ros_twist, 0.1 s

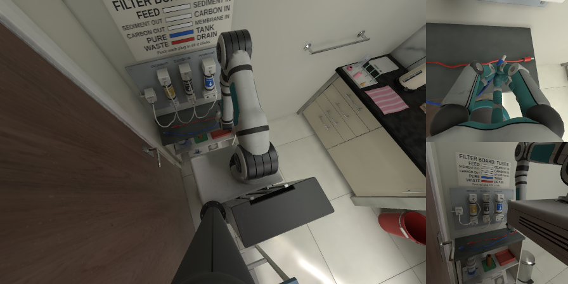R 516 -69 117, 70 -16 -70, -62 -62 -48, 8, tips 0 -11 146, 9 -3 146, 5 9 145, -7 12 147, -11 -6 146. Base. Camera -4 169 1013, 34 -11 -93, -31 -95 0

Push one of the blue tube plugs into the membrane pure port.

twist: {linear: {x: 0.092, y: -0.002, z: 0.085}, angular: {x: 0.16, y: -0.07, z: 0.69}}
gripper: {position: 0.000}
thumb: {thumb_x: 0.000, thumb_y: 0.000, thumb_z: 0.000}
index: {index_x: 0.000, index_y: 0.000, index_z: 0.000}
middle: {middle_x: 0.000, middle_y: 0.000, middle_z: 0.000}
ring: {ring_x: 0.000, ring_y: 0.000, ring_z: 0.000}
little: {little_x: 0.000, little_y: 0.000, little_z: 0.000}
cmd_vel: {linear: {x: 0.000, y: 0.000}, angular: {z: 0.00}}
